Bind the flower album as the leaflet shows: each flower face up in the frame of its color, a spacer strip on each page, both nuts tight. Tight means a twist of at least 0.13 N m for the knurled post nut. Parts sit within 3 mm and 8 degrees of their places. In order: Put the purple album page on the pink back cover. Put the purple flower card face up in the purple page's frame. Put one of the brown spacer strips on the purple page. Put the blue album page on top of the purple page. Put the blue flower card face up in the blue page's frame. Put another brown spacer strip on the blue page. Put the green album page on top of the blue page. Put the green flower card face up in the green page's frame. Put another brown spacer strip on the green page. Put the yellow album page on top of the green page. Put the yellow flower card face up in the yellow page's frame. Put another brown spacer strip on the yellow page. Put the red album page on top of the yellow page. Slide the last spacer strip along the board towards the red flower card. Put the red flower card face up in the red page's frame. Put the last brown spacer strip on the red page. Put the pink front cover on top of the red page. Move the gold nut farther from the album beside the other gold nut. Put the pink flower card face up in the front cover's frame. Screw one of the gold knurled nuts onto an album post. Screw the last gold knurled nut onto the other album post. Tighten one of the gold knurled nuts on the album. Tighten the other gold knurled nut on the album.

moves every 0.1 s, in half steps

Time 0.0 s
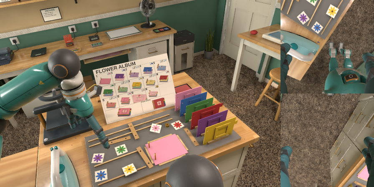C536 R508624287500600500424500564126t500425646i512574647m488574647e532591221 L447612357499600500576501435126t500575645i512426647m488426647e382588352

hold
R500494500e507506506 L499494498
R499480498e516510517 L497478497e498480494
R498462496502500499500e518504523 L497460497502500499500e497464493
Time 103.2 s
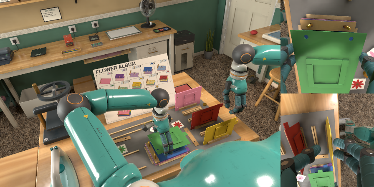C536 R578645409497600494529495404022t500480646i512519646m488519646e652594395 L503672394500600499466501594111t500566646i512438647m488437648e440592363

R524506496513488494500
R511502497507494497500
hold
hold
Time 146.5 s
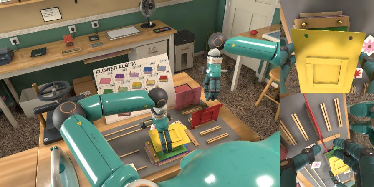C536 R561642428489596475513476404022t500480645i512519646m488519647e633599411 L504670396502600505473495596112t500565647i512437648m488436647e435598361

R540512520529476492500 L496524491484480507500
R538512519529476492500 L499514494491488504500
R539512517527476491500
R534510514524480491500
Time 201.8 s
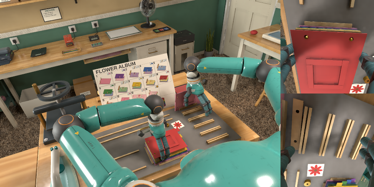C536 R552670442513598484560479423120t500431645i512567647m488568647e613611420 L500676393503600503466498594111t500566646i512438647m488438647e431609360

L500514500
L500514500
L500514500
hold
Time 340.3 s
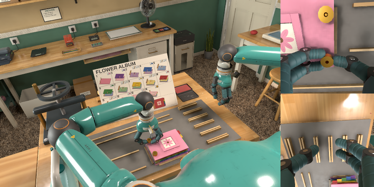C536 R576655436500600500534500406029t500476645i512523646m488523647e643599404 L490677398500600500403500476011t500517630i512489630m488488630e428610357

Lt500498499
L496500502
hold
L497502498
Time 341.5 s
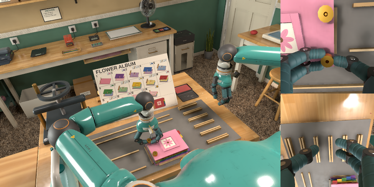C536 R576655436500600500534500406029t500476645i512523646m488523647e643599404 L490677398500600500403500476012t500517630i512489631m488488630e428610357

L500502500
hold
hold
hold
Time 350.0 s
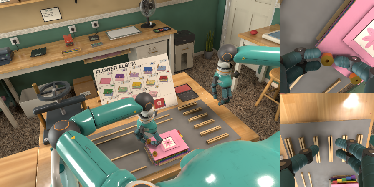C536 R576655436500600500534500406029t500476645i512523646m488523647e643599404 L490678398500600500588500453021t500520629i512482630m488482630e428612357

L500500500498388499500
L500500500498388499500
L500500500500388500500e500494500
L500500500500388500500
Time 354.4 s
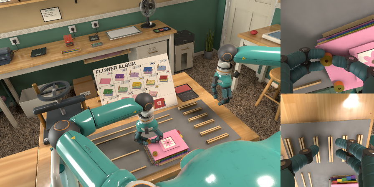C536 R576655436500600500534500406029t500476645i512523646m488523647e643599404 L490678398500600500599500483010t500515629i512488630m488488630e428612357

L499500502502612501500
L500500500500612500500
L500500500500612500500e500496500
L500500500502612501500
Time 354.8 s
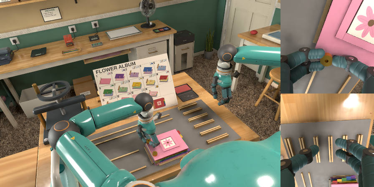C536 R576655436500600500534500406029t500476645i512523646m488523647e643599404 L490678398501600500554500416010t500515629i512488630m488488630e428612357

L500500500502614501500
L500500500499614502500
L502500501499612502500
L502500501500612500500
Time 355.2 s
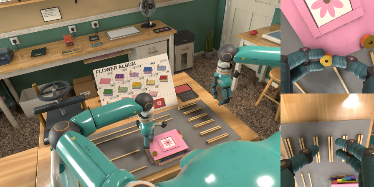C536 R576655436500600500534500406029t500476645i512523646m488523647e643599404 L489678398500600500484500401010t500515629i512488630m488488630e428613357

L500500500500612500500e500496500
L500500500502604501500
L502500501502566501500
L503500499500526500500
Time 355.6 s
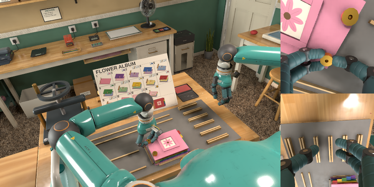C536 R576655436500600500534500406029t500476645i512523646m488523647e643599404 L489678399500600500424500435010t500515629i512488630m488488630e428612356

hold
hold
L503500499500496500500t500495497i500504498m500503499
L501500498500492500500t500498499i500501499m500501499
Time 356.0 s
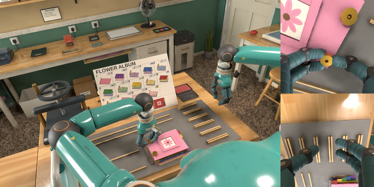C536 R576655436500600500534500406029t500476645i512523646m488523647e643599404 L489678399500600500423500436010t500515629i512488630m488488630e428612357

L501500498500492500500t500501500i500499500m500499500
L502498501500484500500t500502500i500498500m500498500
L502498501500448500500t500503500i500497500m500497500
L500500500498410499500t500504500i500496500m500496500
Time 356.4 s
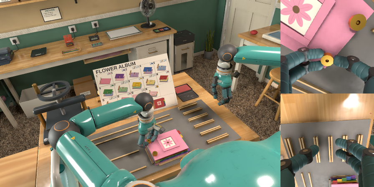C536 R576655436500600500534500406029t500476645i512523646m488523647e643599404 L490678399500600500437500422015t500518630i512486630m488486630e428612357

L500500500498390499500
L500500500500388500500i500497500e502494501
L500500500500388500500t500499500m500498500
L498500499500388500500t500499500
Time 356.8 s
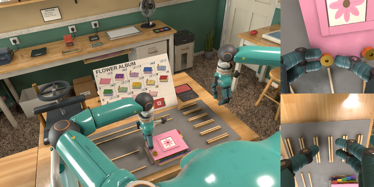C536 R576655436500600500534500406029t500476645i512523646m488523647e643599404 L490678399500600500514500401021t500521629i512483631m488483630e428612357

L498500499498386499500i500499500
L500500500499388497500
L500500500500388500500
L500500500500388500500e502494501
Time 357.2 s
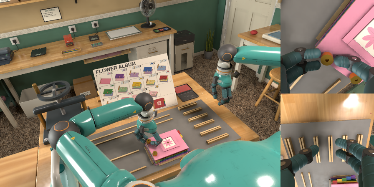C536 R576655436500600500534500406029t500476645i512523646m488523647e643599404 L489678398500600500583500444021t500520629i512482631m488482630e428612357

L500500500500388500500
L500500500500388500500
L500500500498388499500
L500500500499388497500
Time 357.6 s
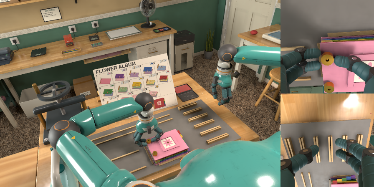C536 R576655436500600500534500406029t500476645i512523646m488523647e643599404 L490678398500600500594500533021t500520629i512482631m488482630e428612357

L500500500501386498500e500494500
L500500500500386500500
L500500500500388500500
L502500501498388499500
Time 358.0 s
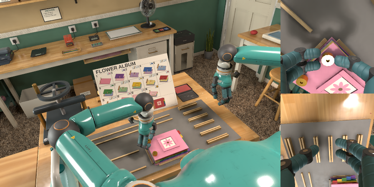C536 R576655436500600500534500406029t500476645i512523646m488523647e643599404 L489678398500600500539500592021t500520629i512482631m488482630e428611357

L500500500498388499500
L500500500500388500500
L500500500500388500500e501494498
L500500500498388499500
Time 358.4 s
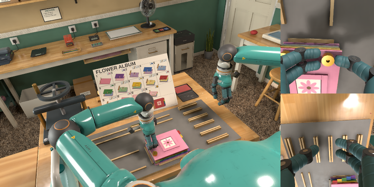C536 R576654436500600500534500406029t500476645i512523646m488523647e643599404 L490678398500600500458500591021t500520629i512482631m488482630e428611357

L500498500500388500500
L500502500500388500500
L500500500501388498500
L500500500499388497500e498496499
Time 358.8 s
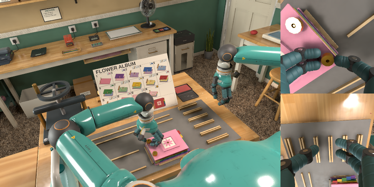C536 R576655436500600500534500406029t500476645i512523646m488523647e643599404 L490678398500600500405500530021t500520629i512482631m488482630e428611357

L500500500498388499500
L500500500500394500500
L500500500500434500500
L500500500500476500500
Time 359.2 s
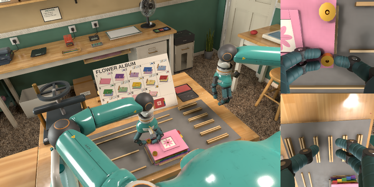C536 R576655436500600500534500406029t500476645i512523646m488523647e643599404 L490678398500600500404500471021t500520629i512482631m488482630e428611357

hold
L500500500500500500500
Lt500495500i500504500m500504500
L500500500500502500500i500505500m500505500
L500500500500506500500t500498500i500505500
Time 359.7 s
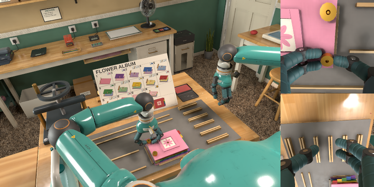C536 R576655436500600500534500406029t500476645i512523646m488523647e643599404 L489678398500600500404500471016t500517630i512484631m488484630e428611357

L500500500500508500500t500501500i500505500m500505500
L502500501500516500500i500505500m500500501
L502500501500552500500i500505500m500499500
L500500500500590500500t500499499i500500499m500501499
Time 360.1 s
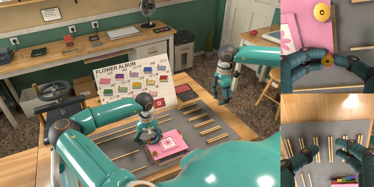C536 R576655436500600500534500406029t500476645i512523646m488523647e643599404 L490678398500600500401500490014t500519630i512489631m488486631e428611357

L498500499500608500500t500496498i500501499m500503499
L500500500502612501500t500493497i500502498m500505498e500496500
L500500500502612501500t500493497i500505498m500505498
L500500500502612501500m500505498
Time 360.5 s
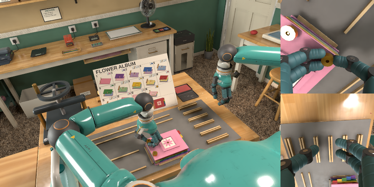C536 R576655436500600500534500406029t500476645i512523646m488523647e643599404 L489678398500600500424500565012t500517629i512489630m488487630e428611357

L502500501500612500500t500493497i500505498m500506498
L502500501499614502500
L503500499501614503500
L503500499502612501500e500496500
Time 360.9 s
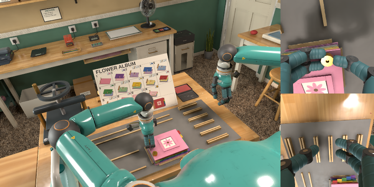C536 R575655436500600500534500406029t500476645i512523646m488523647e643599404 L489678399500600500487500599011t500517630i512490630m488488630e428612357

L501500498500612500500
L501500498500612500500
L501500498502612501500
L501500498502612501500
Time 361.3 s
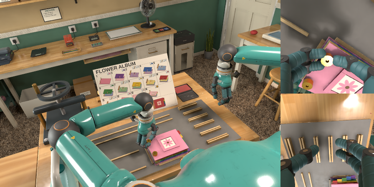C536 R576655436500600500534500406029t500476645i512523646m488523647e643599404 L489678399500600500572500570010t500517630i512490630m488489630e428612357

L501500498499614502500
L501500498499614502500e502496501
L501500498500612500500
L501500498502612501500
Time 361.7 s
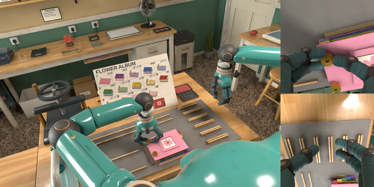C536 R576655436500600500534500406029t500476645i512523646m488523647e643599404 L490678399500600500600500493010t500516630i512490631m488488631e428612357

L500502500502612501500
L500500500500612500500
L500500500500612500500
L500502500502612501500e500496500
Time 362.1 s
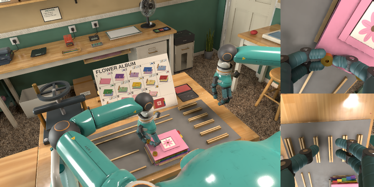C536 R576655436500600500534500406029t500476645i512523646m488523647e643599404 L490678399500600500570500429010t500516630i512490631m488488631e428613357

L500500500502612501500
L500500500500612500500
L500502500500612500500
L500500500502614501500
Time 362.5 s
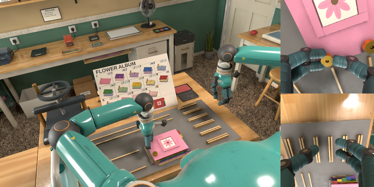C536 R576655436500600500534500406029t500476645i512523646m488523647e643599404 L490678398501600500485500401010t500516630i512490631m488488631e428612356

L499500502501614503500
L499502502499604502500
L499500502500566500500
hold
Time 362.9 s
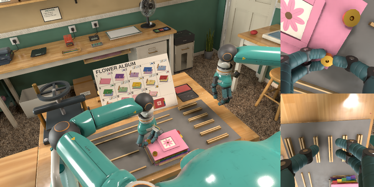C536 R576655436500600500534500406029t500476645i512523646m488523647e643599404 L490678398500600500425500434010t500516630i512490631m488488631e428613356

L500502500500504500500
hold
Lt500495498i500504498m500504498
L500500500500498500500t500498499i500501499m500501499
L500500500500494500500t500501500i500499500m500499500
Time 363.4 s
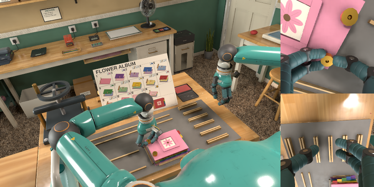C536 R576655436500600500534500406029t500476645i512523646m488523647e643599404 L490678398500600500424500436010t500516630i512490630m488488631e428613356

L499500502500492500500t500502500i500498500m500498500
L500498500500484500500t500503500i500497500m500497500e502492501
L500498500500448500500t500504500i500496500m500496500
L500498500500410500500t500504500i500496500
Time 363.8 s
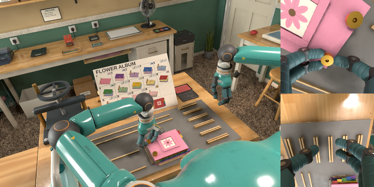C536 R576655436500600500534500406029t500476645i512523646m488523647e643599404 L490678398500600500431500427016t500519630i512487631m488486631e428612357

L500500500498392499500t500501500i500495500m500497500
L500500500498388499500t500499500m500498500
L500500500498388499500e500496500
L500500500500388500500
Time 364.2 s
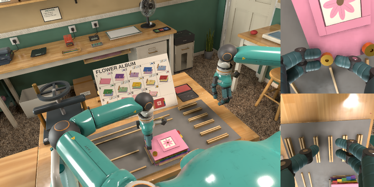C536 R576655436500600500534500406029t500476645i512523646m488523647e643599404 L490678398500600499514499401021t500521630i512482631m488482631e428612357

L500500500500388500500
L500500500501388498500
L500500500501388498500
L500500500500388500500e502494501
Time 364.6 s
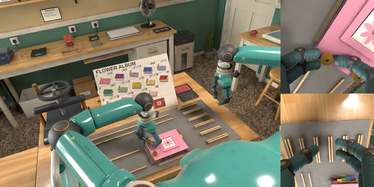C536 R576655436500600500534500406029t500476645i512523646m488523647e643599404 L489678398500600500583500444021t500520630i512482631m488482631e428612356

L500500500498388499500
L502500501498388499500
L500502500500388500500
L500500500500388500500
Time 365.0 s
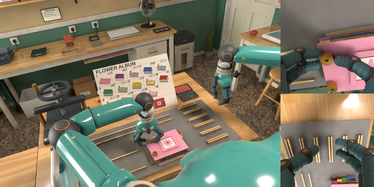C536 R576655436500600500534500406029t500476645i512523646m488523647e643599404 L490678398500600500599500513021t500520630i512482631m488482631e428612357

L500500500501388498500
L500500500500388500500e500494500
L500500500498388499500
L502500501498388499500
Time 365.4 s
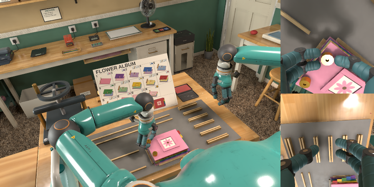C536 R576655436500600500534500406029t500476645i512523646m488523647e643599404 L490678398500600500549500587021t500520630i512482631m488482631e428611357

L500500500500388500500
L500500500500388500500
L500500500501388498500e498494499
L500500500501388498500
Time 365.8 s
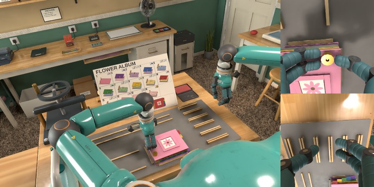C536 R576655436500600500534500406029t500476645i512523646m488523647e643599404 L490678398500600500468500595021t500520630i512482631m488482631e428611357

L500500500498388499500
L500500500498388499500
L500500500498388499500
L500500500500388500500
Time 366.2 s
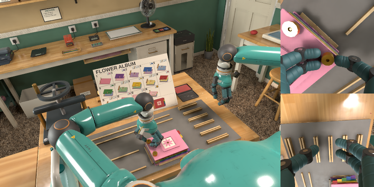C536 R576655436500600500534500406029t500476645i512523646m488523647e643599404 L490678398500600500409500541021t500520630i512482631m488482631e428611357

L500500500500388500500e501492498
L500500500500394500500
L499498502501432498500
hold
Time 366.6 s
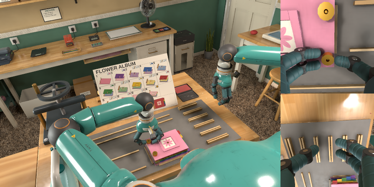C536 R576655436500600500534500406029t500476645i512523646m488523647e643599404 L490678398500600500404500472021t500520630i512482631m488482631e428610357

L500500500
hold
Lt500495500i500504500m500505500
L500500500500502500500t500494500i500505500
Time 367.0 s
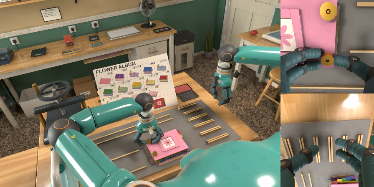C536 R576655436500600500534500406029t500476645i512523646m488523647e643599404 L490678398500600501404500471018t500518630i512483631m488484631e428610356

L500500500500506500500t500497500i500505500m500505500
L500502500500508500500t500501499i500505500m500505500
L503502499500516500500i500505500m500505500
L502500501499552502500t500500499i500501500m500501500
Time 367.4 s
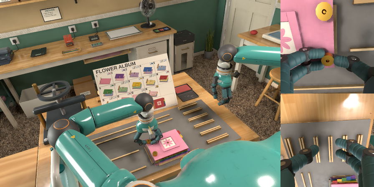C536 R576655436500600500534500406029t500476645i512523646m488523647e643599404 L490678398500600501402500482013t500519630i512489631m488489631e428610356

L500500500499590502500t500496499i500500499m500501499
L498500499500608500500t500494497i500501498m500501498
L500500500500612500500t500492496i500504497m500503497
L500500500502612501500t500494497m500504498e501496503
